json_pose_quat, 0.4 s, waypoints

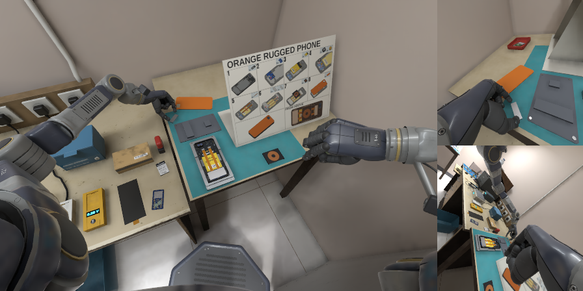R 350 -172 222, 23 40 -89, 11 90 43, 0, tips 21 44 80, 17 48 124, 6 43 74, -10 40 66, -22 39 60. L 619 256 29, -12 -40 -91, -95 30 0, 21, tips 15 -22 124, 15 -72 126, 7 -44 74, -10 -40 66, -21 -40 59. Base. Head 6 56. Camera 104 8 604, 55 6 -83, 11 -99 0
{"right": {"position": [0.350, -0.172, 0.222], "rotation": [0.100, 0.078, 0.969, 0.212], "gripper": 0.000, "thumb": [0.021, 0.044, 0.080], "index": [0.017, 0.048, 0.124], "middle": [0.006, 0.043, 0.074], "ring": [-0.010, 0.040, 0.066], "little": [-0.022, 0.039, 0.060]}, "left": {"position": [0.619, 0.256, 0.029], "rotation": [0.173, 0.575, -0.789, 0.129], "gripper": 0.021, "thumb": [0.015, -0.022, 0.124], "index": [0.015, -0.072, 0.126], "middle": [0.007, -0.044, 0.074], "ring": [-0.010, -0.040, 0.066], "little": [-0.021, -0.040, 0.059]}, "base": [0.000, 0.000, 0.000], "head": [0.106, 0.979]}

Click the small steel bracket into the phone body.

{"right": {"thumb": [0.021, 0.044, 0.081], "middle": [0.006, 0.043, 0.075]}, "left": {"position": [0.617, 0.247, 0.018], "rotation": [0.174, 0.572, -0.791, 0.129], "middle": [0.007, -0.044, 0.073]}, "base": [0.000, 0.000, 0.001], "head": [0.103, 0.977]}
